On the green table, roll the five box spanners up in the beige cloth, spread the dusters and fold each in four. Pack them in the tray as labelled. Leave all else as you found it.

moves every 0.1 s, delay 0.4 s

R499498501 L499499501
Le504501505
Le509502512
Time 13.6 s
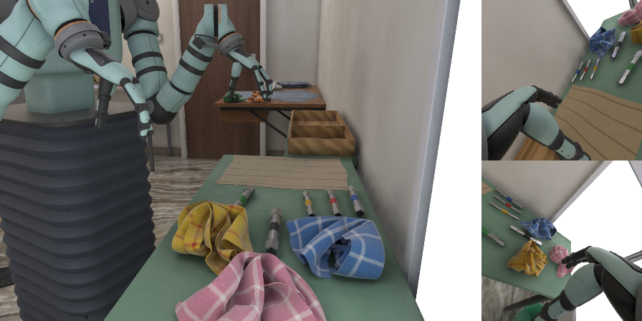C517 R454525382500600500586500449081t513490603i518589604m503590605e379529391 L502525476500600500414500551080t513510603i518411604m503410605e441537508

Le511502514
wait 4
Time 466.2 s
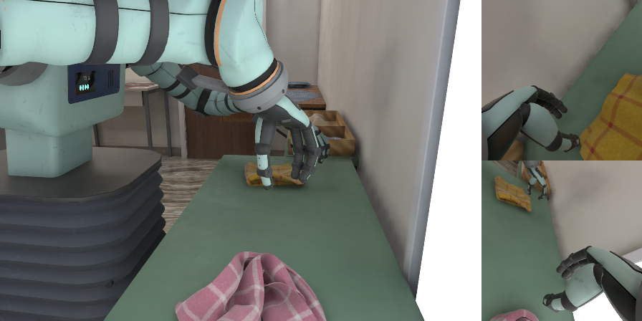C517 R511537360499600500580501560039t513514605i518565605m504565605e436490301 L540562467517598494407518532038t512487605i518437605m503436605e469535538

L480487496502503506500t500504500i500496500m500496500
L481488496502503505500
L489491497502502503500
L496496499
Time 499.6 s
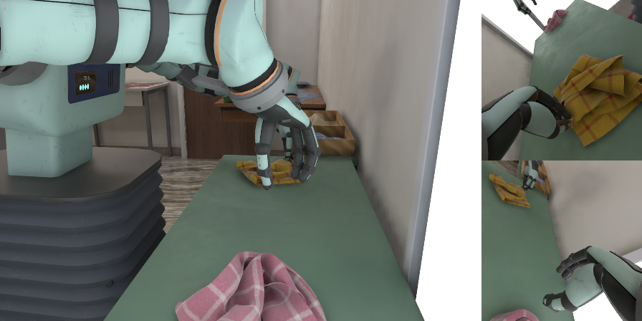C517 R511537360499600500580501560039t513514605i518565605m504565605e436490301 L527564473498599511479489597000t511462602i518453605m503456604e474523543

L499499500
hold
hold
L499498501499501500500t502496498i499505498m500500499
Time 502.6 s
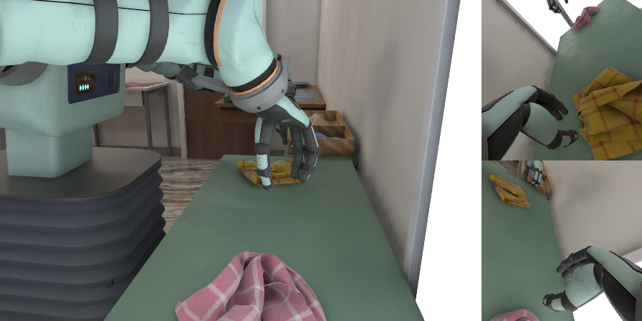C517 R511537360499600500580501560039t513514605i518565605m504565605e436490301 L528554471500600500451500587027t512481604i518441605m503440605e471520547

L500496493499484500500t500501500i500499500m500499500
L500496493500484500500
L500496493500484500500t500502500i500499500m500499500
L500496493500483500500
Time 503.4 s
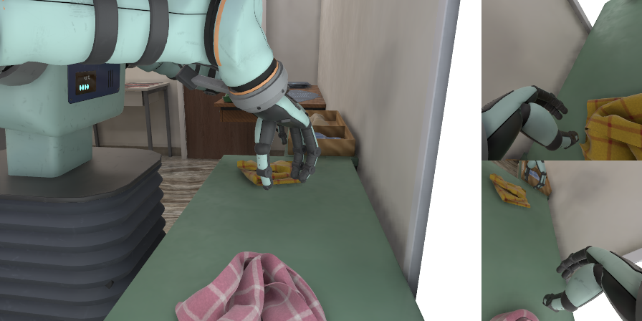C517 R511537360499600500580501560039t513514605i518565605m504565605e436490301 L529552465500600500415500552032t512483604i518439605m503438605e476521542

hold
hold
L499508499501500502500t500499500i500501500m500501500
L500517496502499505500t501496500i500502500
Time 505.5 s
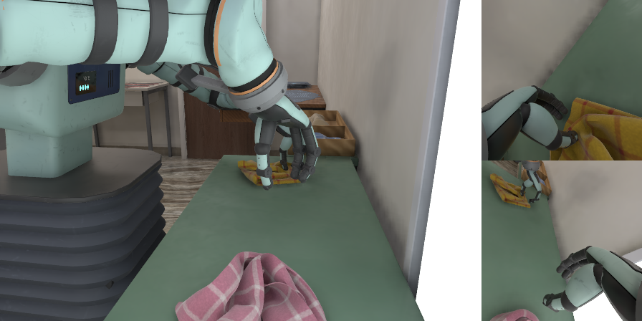C517 R511537360499600500580501560039t513514605i518565605m504565605e436490301 L529567459490599503405490528030t512482604i518439605m503439605e480530532

Lt500496500i500504500m500504500
L498499501500499501500
L497498501t500498501i500502501m500504501
L497498501500500501500t500498500i500503500m500504500
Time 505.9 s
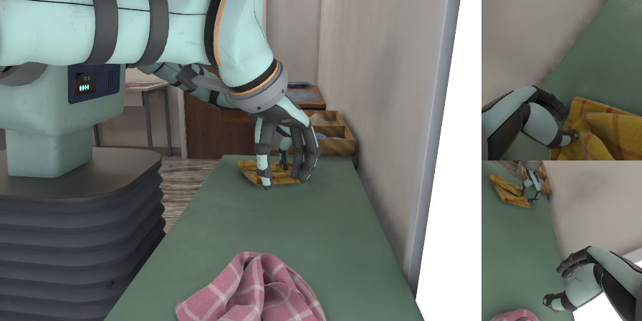C517 R511537360499600500580501560039t513514605i518565605m504565605e436490301 L529567459488599504405488528026t513480604i518441605m503441605e480529532

Lt500497500i500504500m500505500
L498499501t500496500i500505500
L497498501i500504500m500504500
L497498501t500497500i500504500
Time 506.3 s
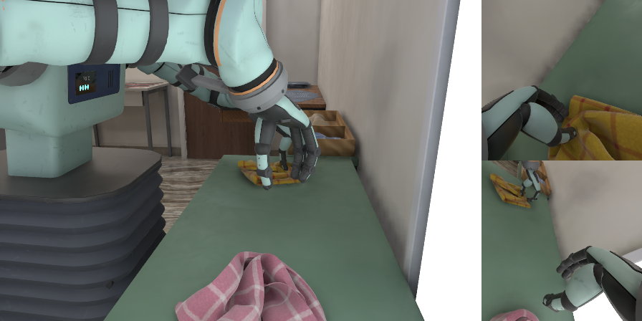C517 R511537360499600500580501560039t513514605i518565605m504565605e436490301 L528567460487599504405487527017t513475604i518445605m503446605e480529532

Lt500499500i500501500m500501500
L498499501t500494498i500504499m500502499
L497498501t501489496i499507497m500504498
Lt501488496i499508497m500505498
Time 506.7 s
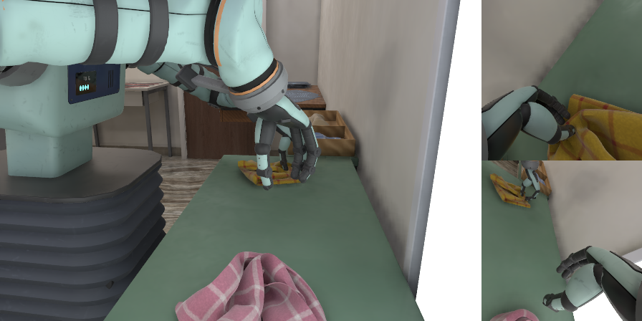C517 R511537360499600500580501560039t513514605i518565605m504565605e436490301 L527567460487599504405486527007t513471604i518451605m503452605e480529533

hold
hold
Li500506498
hold
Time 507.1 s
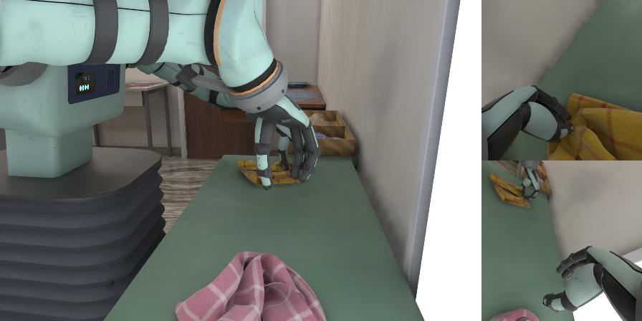C517 R511537360499600500580501560039t513514605i518565605m504565605e436490301 L526567460487599504405486527000t513466603i517454604m503454604e479529533

Lt501492497
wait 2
L497495501500502498500
L495491501499504497500
L495490501498505496500m500502499
L495490501498505496500
L495489501498504496500
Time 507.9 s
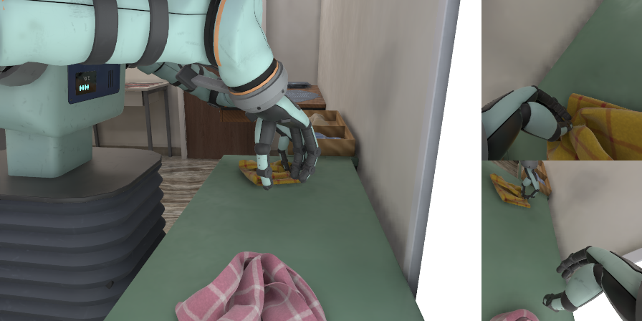C517 R511537360499600500580501560039t513514605i518565605m504565605e436490301 L526566460489599504405488529000t513465603i518454604m503455604e479529533

L495490501499504496500i499507498
L495490501499505496500
L495490501498504496500
L496494500499502497500t501491497i500507497
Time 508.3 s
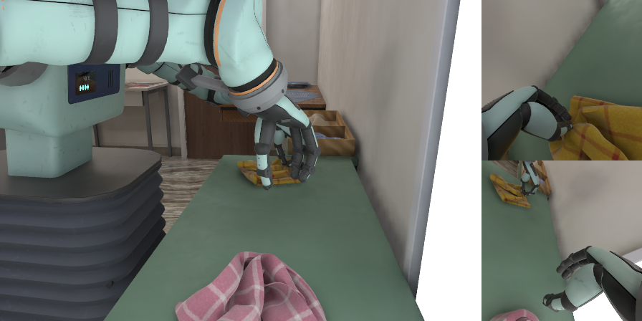C517 R511537360499600500580501560039t513514605i518565605m504565605e436490301 L524562460494600502407494535000t514465603i518454604m503456604e477527537

L498497500500501499500m500502500
hold
hold
Lm501503499
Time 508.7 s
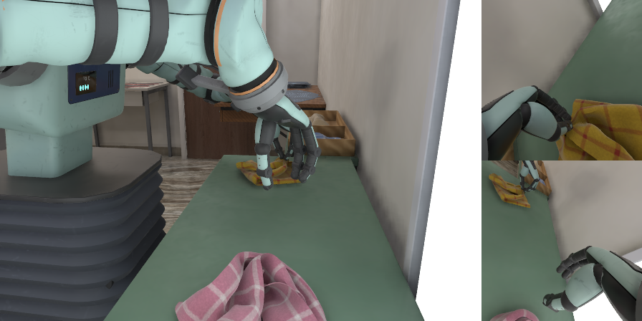C517 R511537360499600500580501560039t513514605i518565605m504565605e436490301 L523559460500600500409500541000t513465603i517455605m503456604e475527539

R499499502i500499500 Lt501491497
R502501514500495499500t500501500m500499500 L497497502499502499500
R505504528501490499500i500499500 L495494504498505497500i499507497
R506505534502489499500t500504500i500497500m500499500 L495494505498506496500
R506506535501488499500t500502500i500499500m500499500 L495494504498506497500
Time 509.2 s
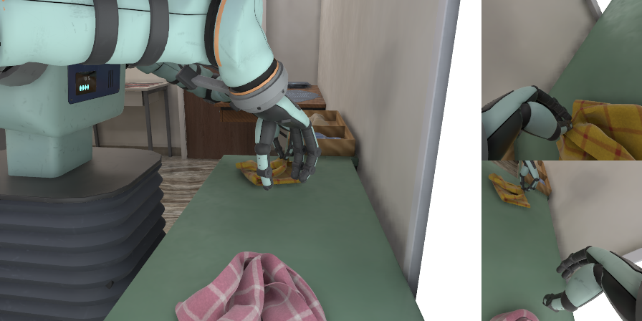C517 R511537361499600500580501560039t513514605i518565605m504565605e436491301 L523559460500600500409500541000t513465603i518455605m504456604e475526539

R507506534501488499500t500501500 L494494504498505497500i500505498
R507506534502488498500i500499500m500499500 L494493503497505497500
R506506535502488498500i500499500 L494493504497506497500
R506506534501488499500t500501500m500499500 L494493504498506497500
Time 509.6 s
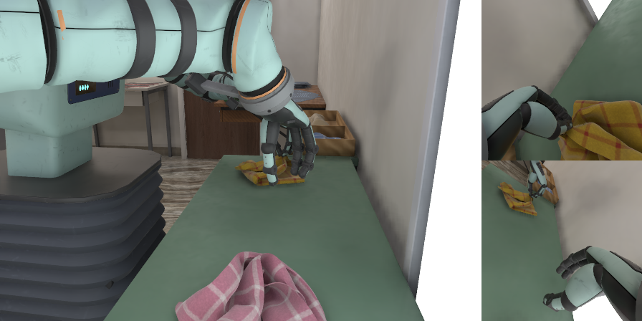C517 R514540374500600501569499573035t513516605i518562605m504564605e446497305 L521557462504600498412505548000t514464603i517457604m504456605e472525543

R506506534501488499500m500499500 L494494504498505497500
R506505534502489498500i500499500m500499500 L494494504498505497500
R506506534502489498500t500501500m500499500 L494493504498506496500
R506506534502488498500 L494494504498506496500
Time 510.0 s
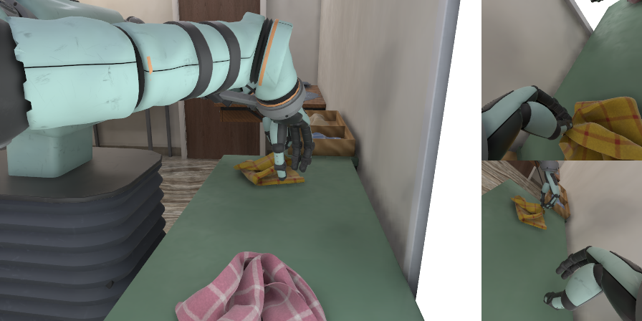C517 R517543388501600503556496583034t513516605i518562605m504563605e457504313 L519555463508599494417510554000t514464603i518457604m504456605e468523548

R505506532501490499500 L495495504498506497500
R504506529500492500500 L495496503497506498500
R503506528500493499500 L494496503497505498500
R503507528500493499500 L494496504497505497500
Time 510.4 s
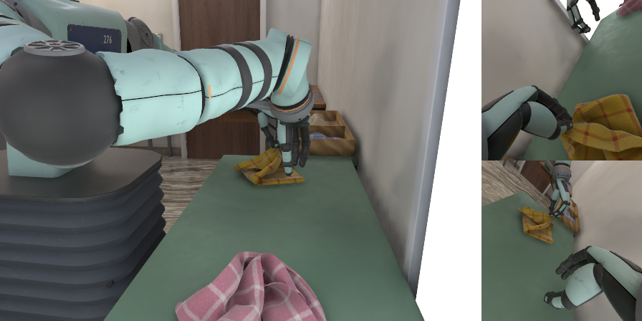C517 R521547405502600506537493593032t513517605i518561605m504562605e467509324 L517552465514598489423517561000t514464603i518457604m504456605e463520552

R503507527500493500500 L495496503497506497500
R503506527501493499500 L495496503498506498500
R504506528501493499500 L495496503497505498500
R504507528500493500500 L495496504497505497500
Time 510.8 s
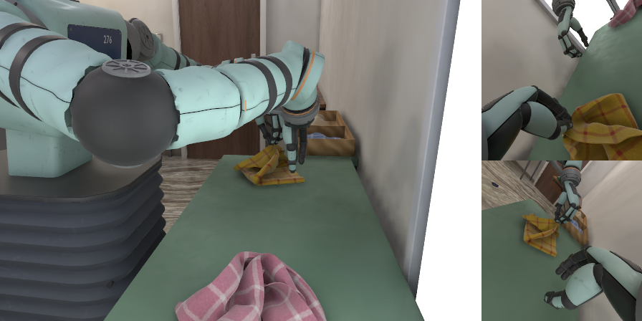C517 R523550418501600506526494596032t513517605i518561605m504561605e474513335 L515551467516597484429523567000t514464603i518457604m504456605e458517555

R503507528500492499500 L494496503497506497500
R503506527500492499500 L494496503497506498500
R503507527500493500500 L494496503497506498500
R503506526501494499500 L495496503498505497500
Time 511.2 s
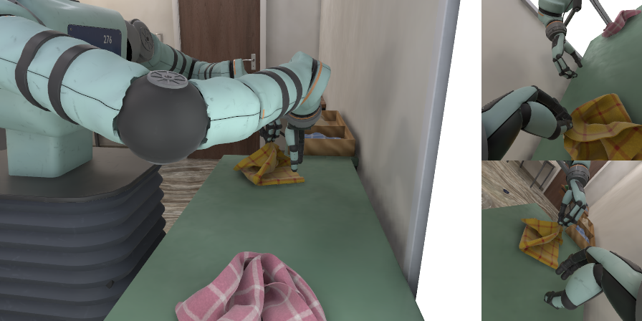C517 R525554430501600507516493598031t513517605i518561605m504561605e479515348 L514550468518596479435528571000t514464603i518457604m504456605e454513559

R501503516501496499500 L497497501499503498500
R499500505 L498498500
L498498499
hold
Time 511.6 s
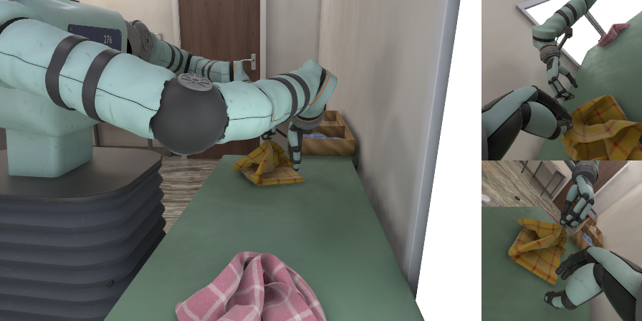C517 R527557442500600507504493600031t513517605i518561605m504561605e482517362 L512549470519594473443533575000t514464603i518457604m504456605e451508561

hold
hold
R499498498 L499498499
L498498498
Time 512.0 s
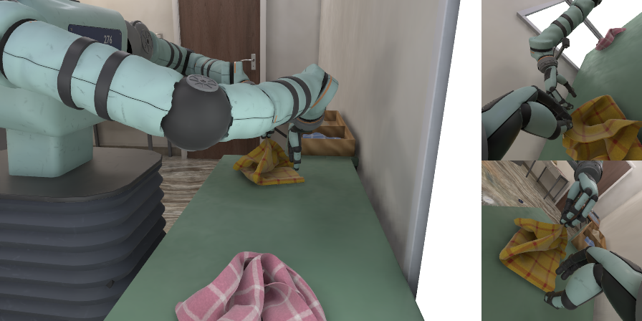C517 R528558445500600507502493600031t513517605i518561605m504561605e483517363 L511548470520594472445534576000t514464603i518457604m504456605e451507561

R499499498
hold
R499498499 L499499499
hold
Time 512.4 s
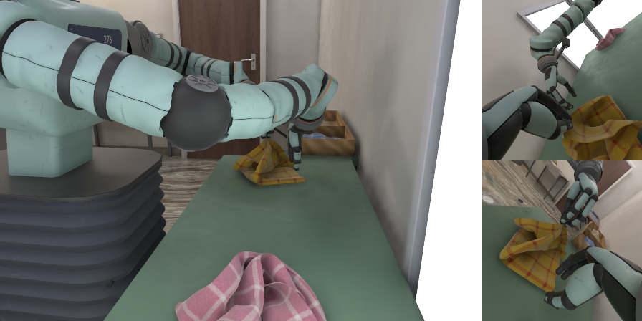C517 R528558445500600507502493600031t513517605i518561605m504561605e483517363 L511548470520594472445534576000t514464603i518457604m504456605e451507561

hold
hold
hold
hold
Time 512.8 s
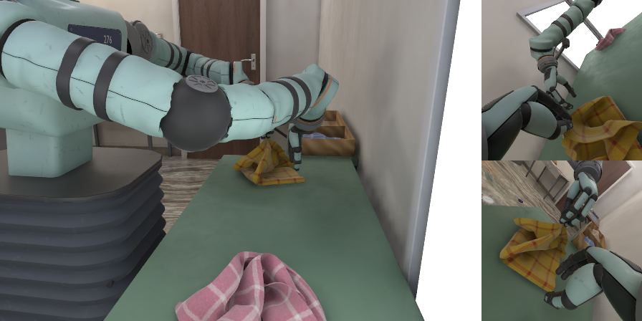C517 R528558445500600507502493600031t513517605i518561605m504561605e483517363 L511548470520594472445534576000t514464603i518457604m504456605e451507561

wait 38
R499499500t500501500i500499500
R500503503500498500500t500503500i500498500m500499500
R500506506501496500500t500508499i500495499m500498500
R500507508501495500500t500501500i500499500m499500500
R499507508501496500500t500499500m500498500
R499508505501498499500t500498500
R499508502500499499500
R498507501500499500500
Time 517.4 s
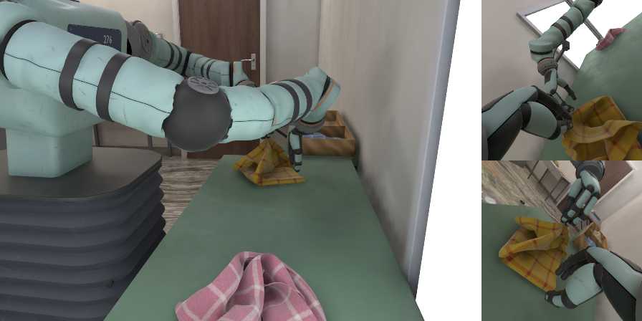C517 R528561447499600508497492600024t513522604i518558605m503560605e483518367 L511548470520594472445534576000t514464603i518457604m504456605e451507561

R498508501500499500500
R499508501
R499507501
R498504500
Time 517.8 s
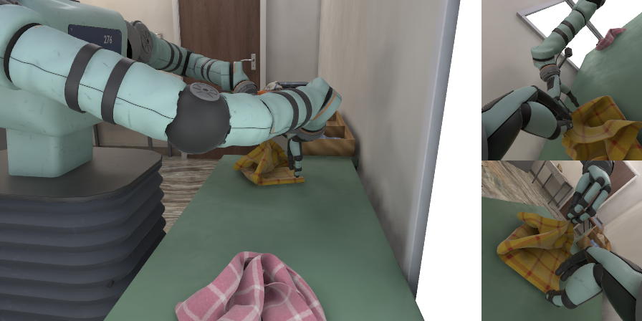C517 R528565449499600508494492599026t513520604i518559605m504559605e482520370 L511548470520594472445534576000t514464603i518457604m504456605e451508561

hold
R499498499
hold
R499498500500499500500
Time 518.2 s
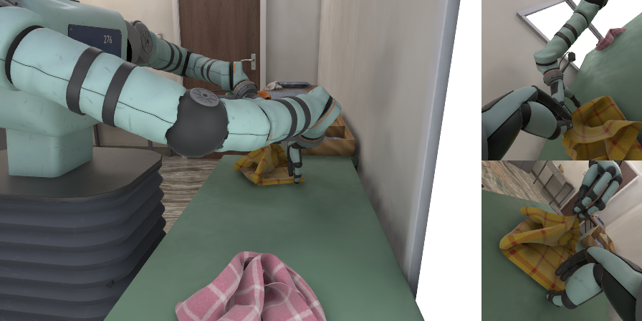C517 R528569450499600508494492599026t513520604i518559605m504559605e481522372 L511548470520594472445534576000t514464603i518457604m504456605e451508561

R499499499
R499500499
R498500499
R498501499
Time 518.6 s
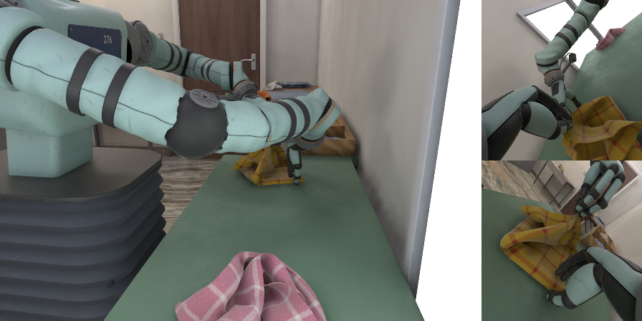C517 R528569450499600508493492599026t513520604i518559605m504559605e481522372 L511548470520594472445534576000t514464603i518457604m504456605e451508561

hold
R499500499t500501500i500498500m500498500
Rt501504500i500496500m500499500
R499500500t501511498i500492498m500497499
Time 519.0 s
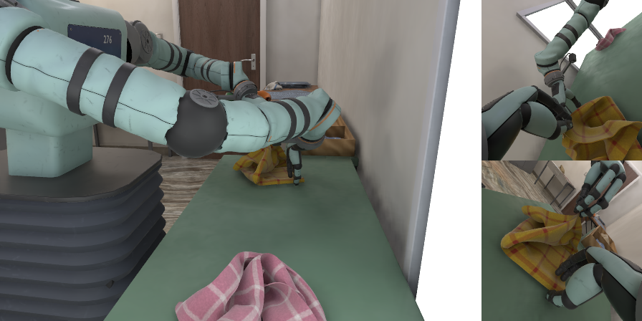C517 R528569450499600508493492599026t512521604i518559605m504559605e481522372 L511548470520594472445534576000t514464603i518457604m504456605e451508561

Rt502521494i499487496m500493498
Rt503524491i499485495m500491497
Rt501510496i500493498m500495499
R499499499t500500501i500499501m500499501
R499500499t500497502i500500501
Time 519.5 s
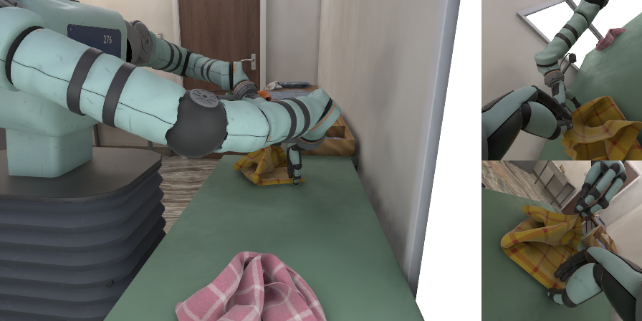C517 R528569450499600508493492599009t513531602i517550604m504555604e481522373 L511548470520594472445534576000t514464603i518457604m504456605e451508561

Rt499496502i500501501m500501501
Rm500500501
Rt500497501
R498501499t500497501i500502501m500501501
